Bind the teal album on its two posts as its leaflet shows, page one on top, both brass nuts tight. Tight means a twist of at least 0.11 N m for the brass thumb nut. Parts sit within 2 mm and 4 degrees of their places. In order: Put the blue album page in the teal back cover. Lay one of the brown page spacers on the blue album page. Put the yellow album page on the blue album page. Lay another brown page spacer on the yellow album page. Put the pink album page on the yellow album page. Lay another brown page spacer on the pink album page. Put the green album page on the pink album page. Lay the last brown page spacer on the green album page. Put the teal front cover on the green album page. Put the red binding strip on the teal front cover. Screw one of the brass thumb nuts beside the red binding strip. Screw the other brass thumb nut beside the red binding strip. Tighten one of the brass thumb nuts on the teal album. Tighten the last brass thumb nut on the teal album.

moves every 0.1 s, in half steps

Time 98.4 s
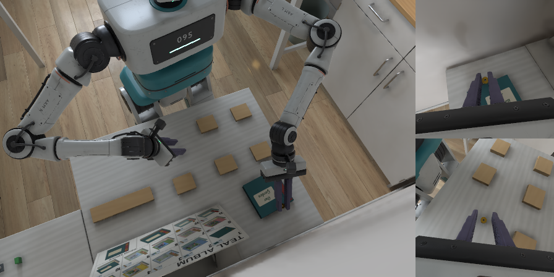C566 R478751355542583537566500425036e375695333 L565743298513576437402500479016e584663404

L554506551502470499500e521498528
L536512534502480499500e510496513
L520514517500488500500e504502505
L509510507e502508504
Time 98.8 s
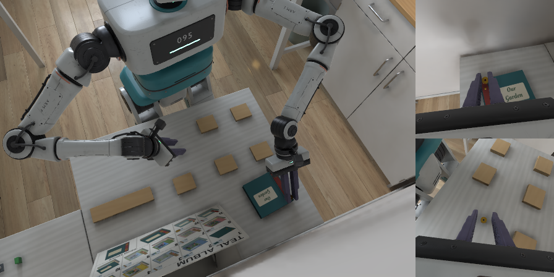C566 R478751355542583537566500425036e375695332 L574745306524577440407500463016e587663409

hold
L500500500
hold
hold
hold
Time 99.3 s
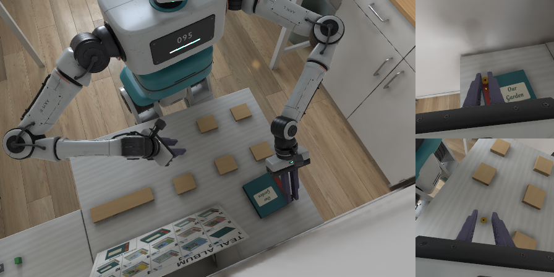C566 R478751355542583537566500425036e375695333 L574746307524577440407500463016e588664409

R500508500 L497502508
R500514500 L496504515
R501518502 L494506518
R500518500 L494506518
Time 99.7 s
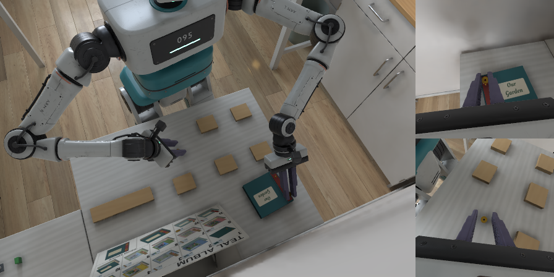C566 R478754355542583537566500425036e375696333 L573746310524577440407500463016e589664411

R500516500 L498506510
R500514500 L500508504
L500508500
R500504500 L500506500
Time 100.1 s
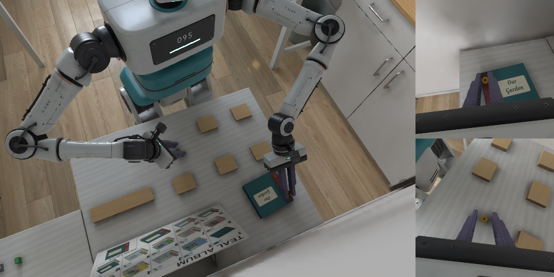C566 R478756355542583537566500425036e375697334 L573748311524577440407500463016e589665411

L500504500
R500500500 L500506500
hold
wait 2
R500500500500500500474 L500502500500500500512
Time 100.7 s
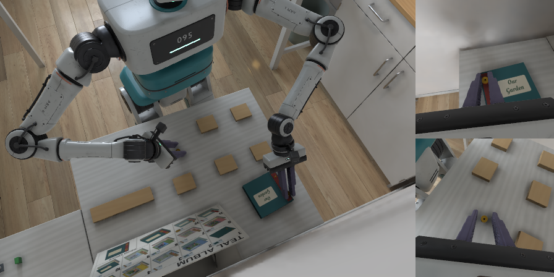C566 R478756355542583537566500425036e375697334 L573749311524577440407500463016e589666411

hold
hold
hold
hold
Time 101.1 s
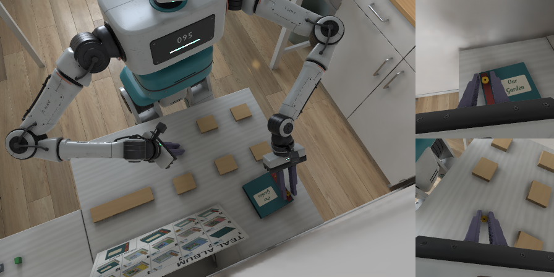C566 R478756355542583537566500425017e375697334 L573749311524577440407500463028e589666411

hold
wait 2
R500494500500500500490 L500494500
R500482500 L500484500
R509462496 L510474509502498499503
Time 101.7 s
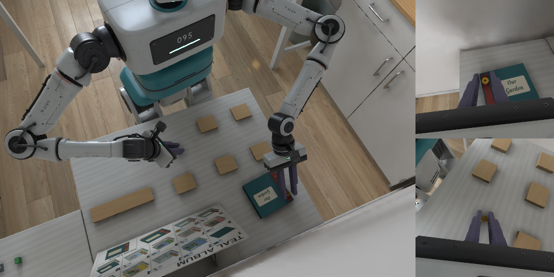C566 R478754355542583537566500425017e375696333 L573748311524577440407500463028e589665411

R523444492500504500500 L526468521504496500500
R548446486500508500500 L544470538505494502500
R579464477500514500500 L560478553506492504500e525468554
R599484471500518500500 L570486562509492505500
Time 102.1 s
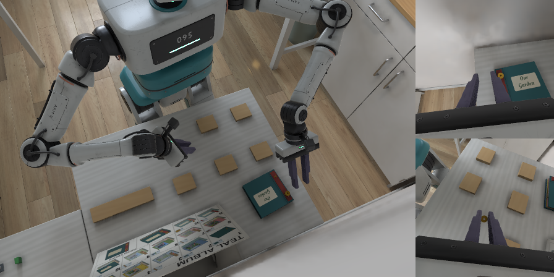C566 R489744352544583534561500421017e385700328 L582741319525579444409500459031e593660420

R603494467500518500500 L572486563509492505500
R603498467500518500500 L565490559508492503500
R603500467499520498500 L557490552508492503500
R603500467499520498500 L545494539505494502500e507488532
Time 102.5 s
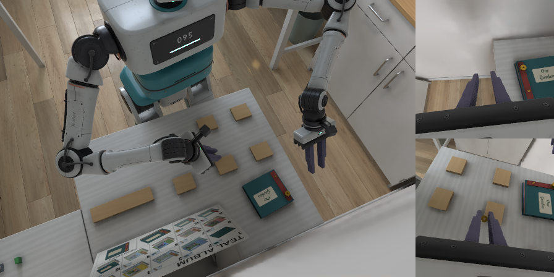C566 R514744344548583528548501412017e407707324 L597739332526583451412500453031e598657433

R603500467499520498500 L531496526504496500500
R603500467497520499500 L517498514503498501500
R603502467497520499500
R602500465499520498500
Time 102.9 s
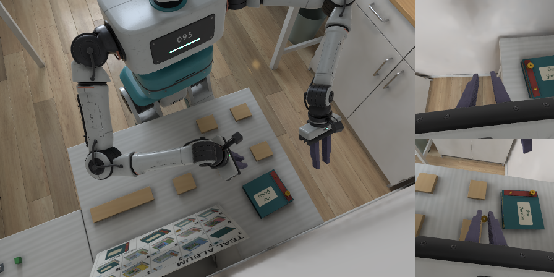C566 R534743338551583521537501407017e427708323 L601738335526584452412500452031e598655436

R602500465499520498500
R599502467497518499500
R590504470497516499500
R568508475498514496500
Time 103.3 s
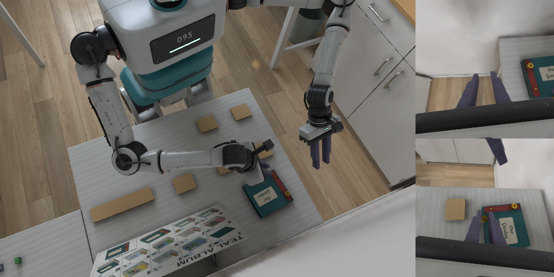C566 R557744331553583514524501403017e447704326 L601738335526584452412500452031e598655436

R540514483499510498500
R518514490
hold
hold
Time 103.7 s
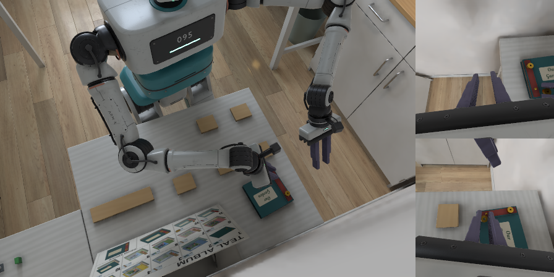C566 R561746329554583512521501402017e451704328 L601738335526584452412500452031e598655436

hold
R510502498
R519504498
R524506501 L500500500
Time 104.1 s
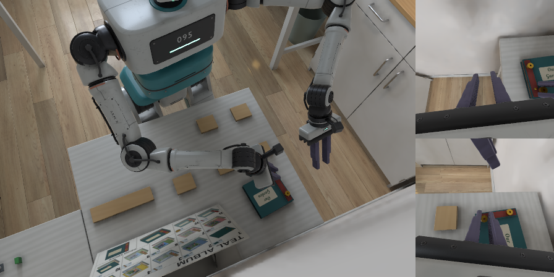C566 R564747329554583512521501402017e453703328 L601738335526584452412500452031e598655436

R522506500
R513506499
R504508498499502498500
R500508500
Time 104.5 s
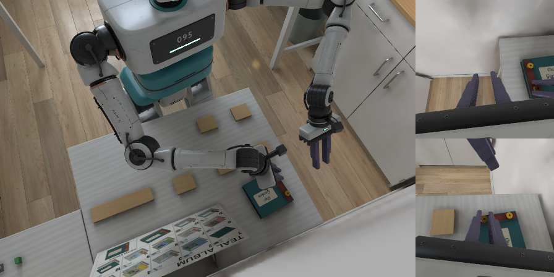C566 R566748329555583511520500402017e455703330 L600738335526584452412500452031e598655436

R500506500
R500506500
R500506500
R500504500
